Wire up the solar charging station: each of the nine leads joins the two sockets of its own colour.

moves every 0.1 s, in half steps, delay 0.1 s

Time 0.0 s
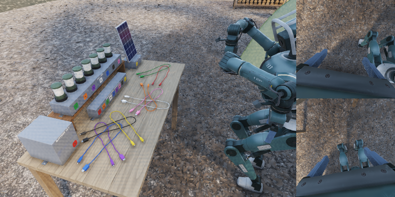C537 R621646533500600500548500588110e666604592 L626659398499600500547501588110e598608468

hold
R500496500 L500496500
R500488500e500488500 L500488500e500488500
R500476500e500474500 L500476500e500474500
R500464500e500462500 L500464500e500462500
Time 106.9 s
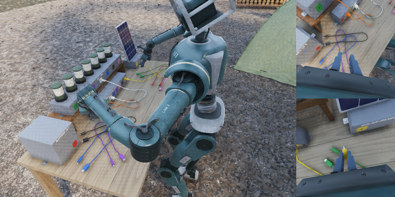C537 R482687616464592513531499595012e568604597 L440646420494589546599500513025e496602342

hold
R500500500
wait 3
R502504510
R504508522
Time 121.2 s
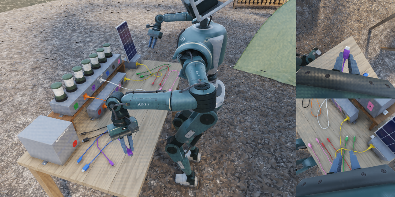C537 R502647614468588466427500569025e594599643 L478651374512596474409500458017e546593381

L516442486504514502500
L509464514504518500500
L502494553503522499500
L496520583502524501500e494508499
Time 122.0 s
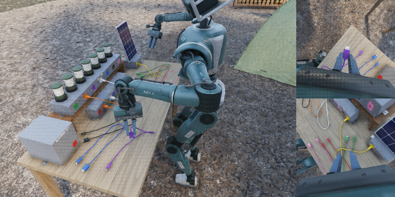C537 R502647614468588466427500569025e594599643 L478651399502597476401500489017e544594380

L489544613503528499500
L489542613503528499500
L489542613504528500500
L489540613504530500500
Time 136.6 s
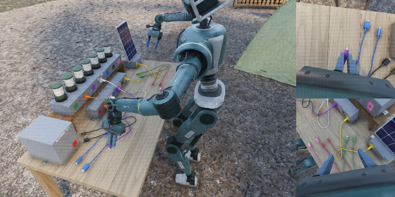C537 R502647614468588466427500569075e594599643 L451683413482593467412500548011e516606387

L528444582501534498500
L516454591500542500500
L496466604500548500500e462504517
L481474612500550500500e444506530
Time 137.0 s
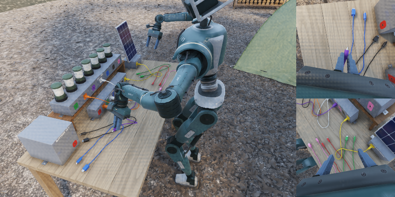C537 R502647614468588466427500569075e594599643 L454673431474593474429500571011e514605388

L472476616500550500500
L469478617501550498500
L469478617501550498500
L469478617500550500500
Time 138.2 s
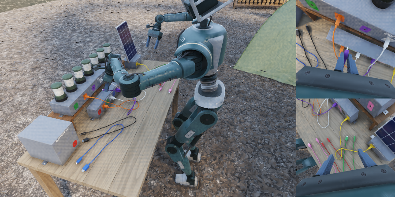C537 R502647614468588466427500569075e594599643 L428661499464593506518500598011e478608426

L461526545500522500500e484512544
L472530528502516501500
L478522516502508501500
L482510509500504500500
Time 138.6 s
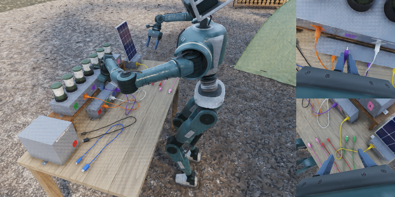C537 R502647614468588466427500569075e594599643 L421666506465593511530500595011e475610434

L488504505
L492502503
L495500502
L497500501
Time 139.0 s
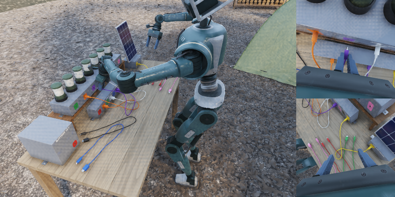C537 R502647614468588466427500569075e594599643 L419667507465593511531500595011e475611435

hold
hold
L493500501
L485498503500498500500
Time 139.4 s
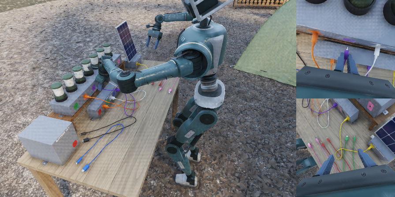C537 R502647614468588466427500569075e594599643 L419667507465593511531500595011e475611436

L478498507
L476498508
L474500507
L476500508501500503500
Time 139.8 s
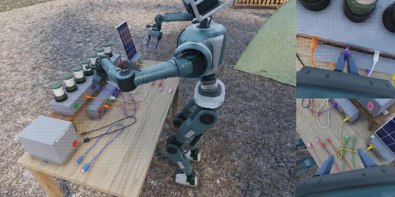C537 R502647614468588466427500569075e594599643 L414666508465593511530500595011e474611440

L476500508
L470500510502500505500
L469500509503500508500
L470500510
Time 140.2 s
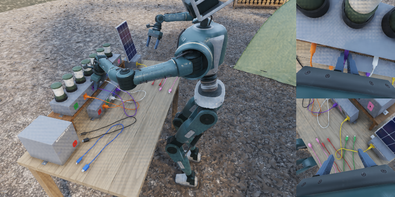C537 R503646614467588466427499569075e594599643 L412666509465593511530501595012e473611442

L471500508
hold
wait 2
L484502505502500505500
L492502503503500504500
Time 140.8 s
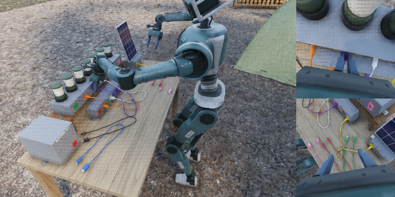C537 R503646614467588466427500569075e594599643 L411666509465593511530501595011e473611443

L498500499502500501500
L504500497
L505500498500500500500
hold
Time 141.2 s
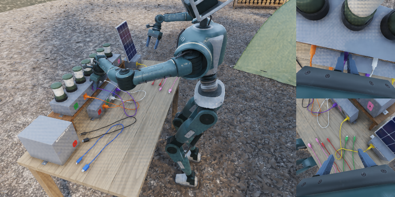C537 R502647614468588466427500569075e594599644 L411666509464593511530500595011e473611441

hold
L497500501
L492500503
L495500502
L498502499500500500514
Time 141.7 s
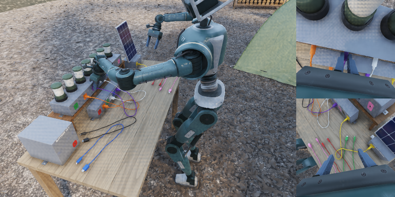C537 R503647614468588466427500569075e594599643 L411666509465593511530500595011e473611443

hold
hold
hold
hold
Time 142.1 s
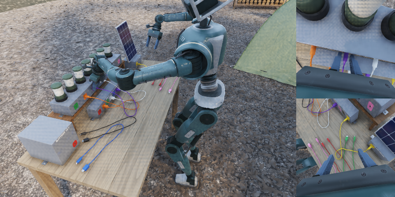C537 R502647614468588466427500569075e594599643 L410666509465593511530500595025e473611442

hold
L505492498
L511482497e502486487
L521466490500498500500e502476479
L531456480500496500509
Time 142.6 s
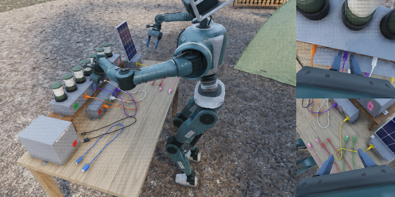C537 R502647614468588466427500569075e594599643 L412664509465593511530500595025e473609440

L544460462500492500500
L555472441500488500500
L558492417500480500500
L552506399500474500500
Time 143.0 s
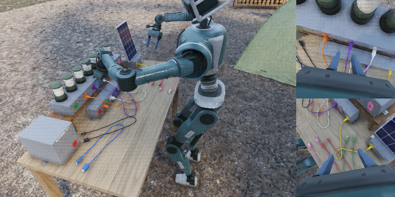C537 R502647614468588466427500569075e594599643 L422657499464593508523500597034e478606426

L539518385500468500500
L525522378500464500500e550496420
L513522374501462498500
L505520372501460498500
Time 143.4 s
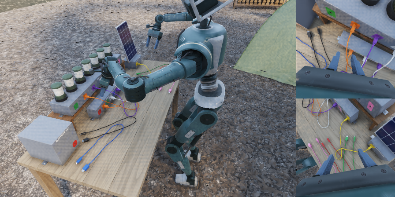C537 R502647614468588466427500569075e594599643 L429660476462593500500500600034e488606409

L501520370500460500500
L503520371498460499500
L505520372500460500500
L503520371500460500500
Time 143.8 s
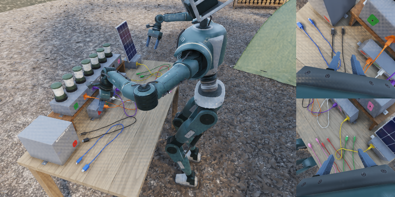C537 R502647614468588466427500569075e594599643 L430664449464593490471500596034e500606397

L504520369500460500500
L504520369498460499500
L504522374498460499500
L499524376499460502500
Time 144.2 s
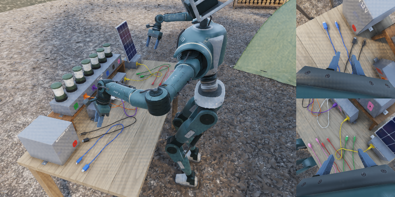C537 R502647614468588466427500569075e594599643 L431668422469593480445500584034e510606390

L485530384499462502500
L472536398500464500500
L459548418500466500500e462508521
L453556433498468499500e454516533
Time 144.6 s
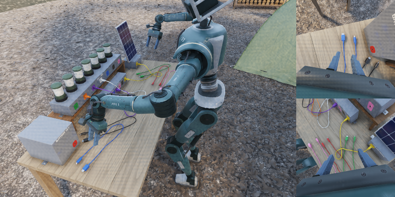C537 R502647614468588466427500569075e594599643 L428675399475593473425499566034e509607391

L464554452497474501500e457522532
L482552469500478500500e469520525
L493536483499486502500
L497520492499492502500
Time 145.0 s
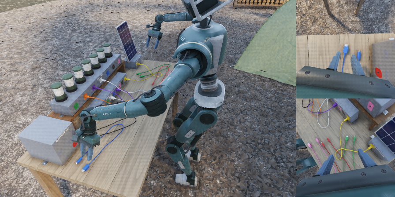C537 R502647614468588466427500569075e594599643 L422686389481593468414500551034e502610396

hold
L500504500
hold
hold
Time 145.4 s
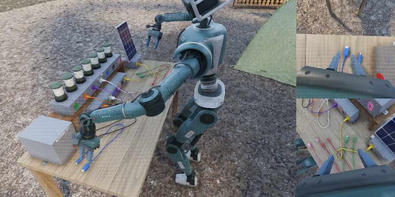C537 R502647614468588466427500569075e594599643 L422688389481593467413499549034e501611397

hold
L498506499501500498500
L497516496
L496532495501502498500
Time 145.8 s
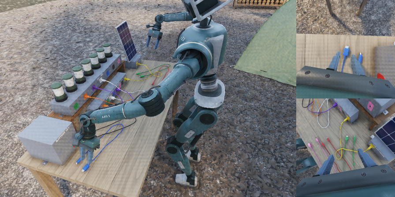C537 R502647614468588466427500569075e594599643 L421689388482593468413500549034e501612398

L494544495
L496544498
L497536501
L500522500
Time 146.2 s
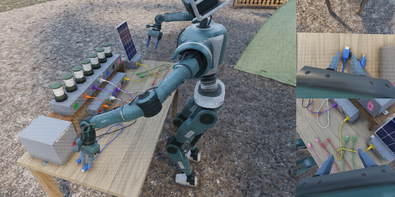C537 R502647614468588466427500569075e594599643 L420698388482593468413500550034e498615400

L500512500
L500508500
L500508500501500498500
L500508500501500498466
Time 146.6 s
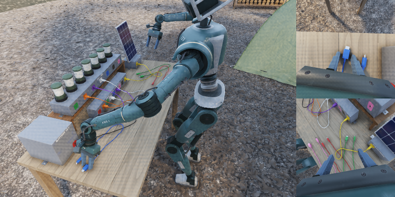C537 R503647614468588466427500569075e594599643 L420698388481593468413500550034e498616401

hold
hold
hold
hold
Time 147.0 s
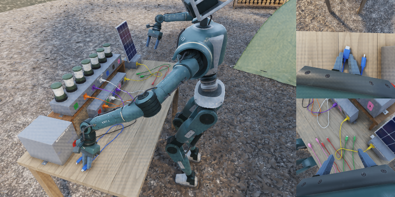C537 R502647614468588466427500569075e594599643 L420698388482593468413500550017e498616401

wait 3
L504502497
L503494499
L507474504
L512448511
L523430521502502501500
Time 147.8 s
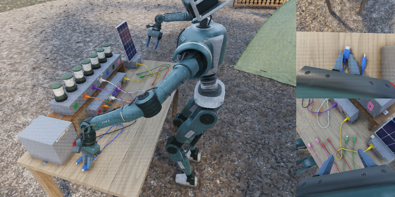C537 R502647614468588466427500569075e594599643 L421695389482593468413500550017e500613398

L532426534500504500500
L539438556501508498500
L544450577504512497500
L546462594505516498500
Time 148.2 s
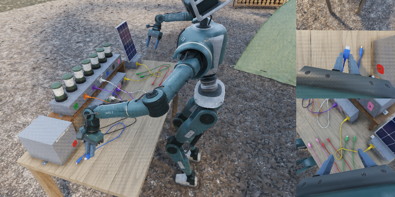C537 R502647614468588466427500569075e594599643 L428682398481593469415500553017e507608392

L550470604505518496500
L550476609505520496500
L550476609505520494500
L550476609507520495500
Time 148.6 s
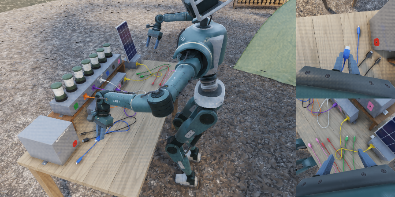C537 R502647614468588466427500569075e594599643 L438675419479594475423500564017e509606391

L549474611507520495500e482494509
L550476609505520496500
L550476609505520496500
L552482608503520495500
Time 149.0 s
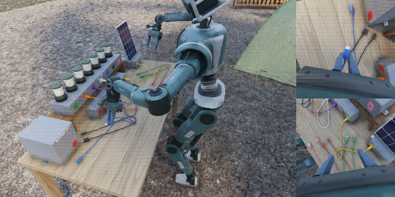C537 R502647614468588466427500569075e594599643 L448670441479596481433500575017e505606394

L552486608502520496500
L552494608501522498500e448510545
L550500609502522501500e443508554
L550502609499522502500e438512565
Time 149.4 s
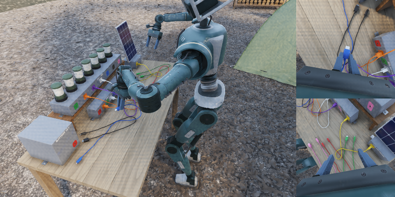C537 R502647614468588466427500569075e594599643 L459667464478596485446500584017e494608403

L552504610499522502500e436514577
L552506608499522502500
L552506608500522504500
L553506606501522503500
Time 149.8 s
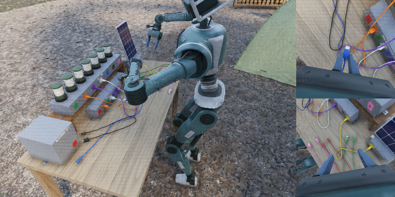C537 R502647614468588466427500569075e594599643 L469668486474596488459500591017e481612421

L552506605501522503500
L549508602499522502500e466516611
L548510599499522502500e475514611
L547510596501520503500e485512609
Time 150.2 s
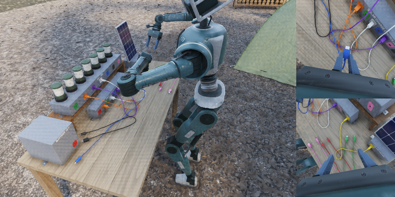C537 R502647614468588466427500569075e594599643 L480670508470595492474500597017e473616444

L549512593502520501500e493514605
L549512593502520501500
L549512593501520503500
L547510592501520503500
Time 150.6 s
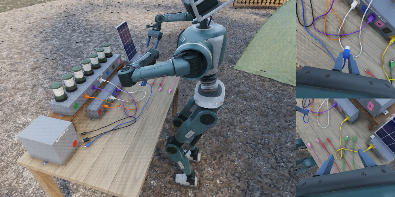C537 R502647614468588466427500569075e594599643 L490672528468595496488500599017e473619466

L545510588501522503500
L529508567502520501500
L509506540502518501500e506492528
L477504497501516503500
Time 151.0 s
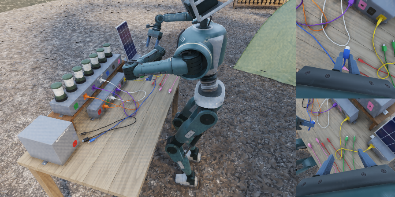C537 R502647614468588466427500569075e594599643 L497674544466594501503500600017e476620479

L452500462501516503500
L435500438501516503500
L429498428499516502500
L426496426499514502500
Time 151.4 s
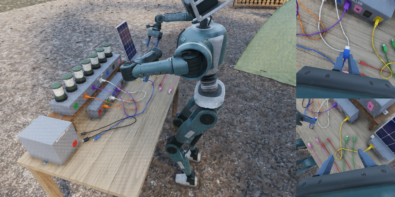C537 R502647614468588466427500569075e594599643 L487675535465593506515499599017e473617463

L426494430499514502500e497470397
L421488444501512503500
L416478462499512502500
L411470486499508502500
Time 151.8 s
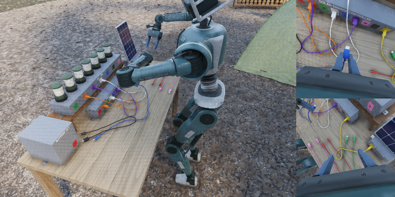C537 R502647614468588466427500569075e594599643 L471673522465593509524499597017e473611444

L411466504499508502500
L425486511
L441510510499504502500
L463546506
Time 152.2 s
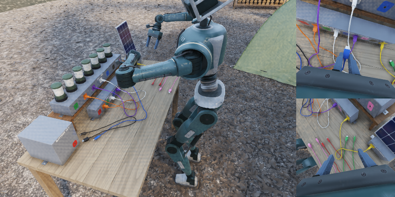C537 R502647614468588466427500569075e594599643 L454668522465593511529500596017e473609443

L479568501500502500500e502526505
L487580498
L487576498
L487566498
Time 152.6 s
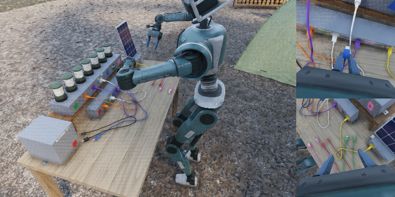C537 R502647614468588466427500569075e594599643 L450682523465593511530500595017e473616444

L487550500
L486528502
L487512504
L488502505
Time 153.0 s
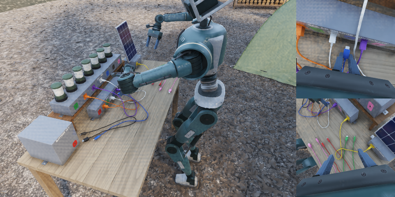C537 R502647614468588466427500569075e594599643 L447691523465593511530500595017e474619445

L491500504
hold
L497500501
hold
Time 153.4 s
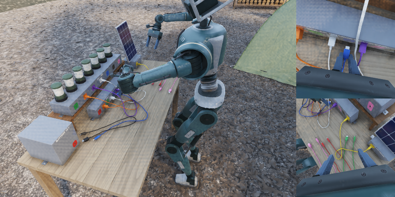C537 R502647614468588466427500569075e594599643 L445691523465593511530500595017e474620446

hold
hold
L495500502
L487500503
L482502504
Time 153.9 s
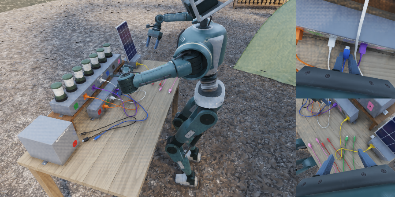C537 R502647614468588466427500569075e594599643 L444691524465593511530500595017e474620447

L478502507
L476502508e497494514
L476500508
L473498509501500503500
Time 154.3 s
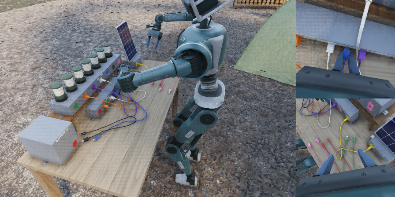C537 R502647614468588466427500569075e594599643 L440691525466593510530500595017e473619449

L465500511502500505500
L463500510503500508500
L468498510
L466498509
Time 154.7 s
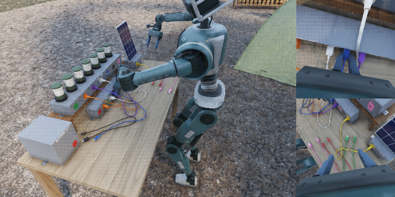C537 R503646614467588466427499569075e594599643 L439692525466593510530501595017e473619450

hold
L466498509504500509500
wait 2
L476498508503500508500
L485498503504500506500
L495498502503500504500
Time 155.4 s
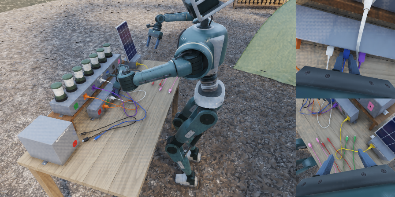C537 R503646614468588466427500569075e594599643 L439692525466594510530501595017e473619450

L503498499
L505498498
hold
L505498498500500500500
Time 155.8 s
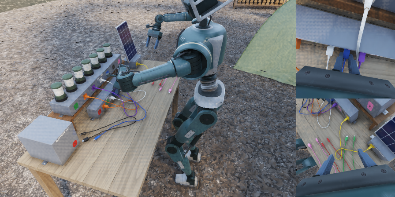C537 R502647614468588466427500569075e594599644 L439692525465593511530500595017e473620449

hold
L503498499
L497498501
L493500501
L496500500
